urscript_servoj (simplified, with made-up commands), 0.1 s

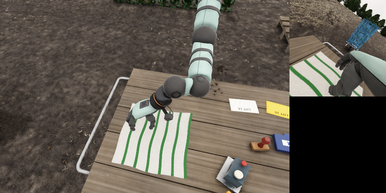R joints 0 57 37 75 -54 4, 664 -182 964, 11 2 -99, 21 -98 0, 56, tips 15 12 124, 24 82 126, 5 83 125, -14 82 122, -36 83 110. Torso joints 315. Camera 1002 -68 1606, -60 -17 -78, -24 97 -3
servoj([0.0056, 0.9936, 0.6493, 1.3040, -0.9370, 0.0653])
rq_move(107)
set_thumb([0.015, 0.012, 0.124])
set_index([0.024, 0.082, 0.126])
set_middle([0.005, 0.083, 0.125])
set_ring([-0.014, 0.082, 0.122])
set_little([-0.036, 0.083, 0.110])
set_torso([0.315])

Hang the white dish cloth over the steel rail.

servoj([0.0050, 0.9990, 0.6567, 1.3208, -0.9404, 0.0450])
set_ring([-0.014, 0.083, 0.122])
set_little([-0.035, 0.083, 0.110])
set_torso([0.292])
